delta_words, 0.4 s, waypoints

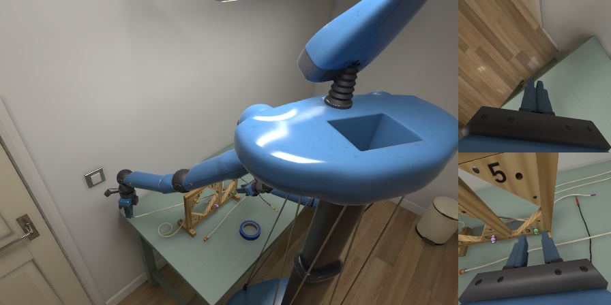R 107 1066 1086, -57 64 52, 68 0 74, 30. L -451 1069 888, -6 99 -13, 8 14 99, 5. Base. Camera 1215, 2 60 80, 100 -4 0

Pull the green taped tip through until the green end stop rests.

R right 0 L right 26 down 28 away 21 tipaway 6 tipleft 1 close 5 B500500500
